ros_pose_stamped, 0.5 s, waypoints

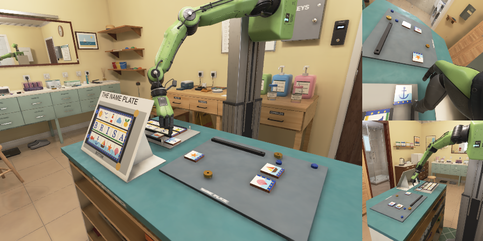R 47 -660 84, -20 5 -98, 96 -20 -21, 42, tips 15 8 124, 15 85 125, 6 44 74, -10 40 66. Base. Camera 716 -1001 367, -81 50 -32, 53 84 -3
pose: {position: {x: 0.0473, y: -0.6600, z: 0.0838}, orientation: {x: -0.773, y: -0.626, z: 0.062, w: 0.083}}
gripper: {position: 0.0418}
thumb: {thumb_x: 0.0146, thumb_y: 0.0078, thumb_z: 0.1242}
index: {index_x: 0.0149, index_y: 0.0855, index_z: 0.1255}
middle: {middle_x: 0.0065, middle_y: 0.0436, middle_z: 0.0742}
ring: {ring_x: -0.0101, ring_y: 0.0405, ring_z: 0.0660}
base: {forward: 0.0000, left: 0.0000, turn_left: 0.000}

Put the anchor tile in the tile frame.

pose: {position: {x: 0.0533, y: -0.6804, z: 0.0598}, orientation: {x: -0.890, y: -0.429, z: 0.150, w: 0.026}}
gripper: {position: 0.0416}
thumb: {thumb_x: 0.0146, thumb_y: 0.0087, thumb_z: 0.1242}
index: {index_x: 0.0149, index_y: 0.0850, index_z: 0.1255}
middle: {middle_x: 0.0065, middle_y: 0.0437, middle_z: 0.0737}
ring: {ring_x: -0.0101, ring_y: 0.0404, ring_z: 0.0654}
